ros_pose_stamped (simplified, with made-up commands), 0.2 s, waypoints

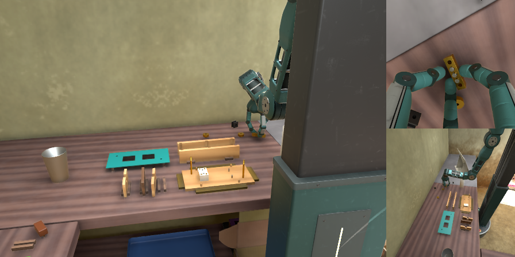R 479 -43 26, 0 0 -100, -55 84 0, 18, tips 0 -18 153, 20 12 153, -9 5 154. Base. Camera -621 358 534, 91 -11 -39, -13 -99 -3
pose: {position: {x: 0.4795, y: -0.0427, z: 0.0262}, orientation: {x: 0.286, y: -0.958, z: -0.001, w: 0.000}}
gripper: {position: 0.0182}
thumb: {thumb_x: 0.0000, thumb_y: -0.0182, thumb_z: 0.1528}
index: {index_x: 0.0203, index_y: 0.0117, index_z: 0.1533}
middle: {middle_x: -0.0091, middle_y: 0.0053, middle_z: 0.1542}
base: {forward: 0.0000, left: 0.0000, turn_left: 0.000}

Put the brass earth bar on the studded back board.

pose: {position: {x: 0.4795, y: -0.0427, z: 0.0402}, orientation: {x: 0.286, y: -0.958, z: 0.000, w: 0.000}}
gripper: {position: 0.0000}
thumb: {thumb_x: 0.0000, thumb_y: -0.0102, thumb_z: 0.1498}
index: {index_x: 0.0093, index_y: 0.0057, index_z: 0.1483}
middle: {middle_x: 0.0009, middle_y: -0.0008, middle_z: 0.1472}
base: {forward: 0.0001, left: 0.0000, turn_left: 0.000}
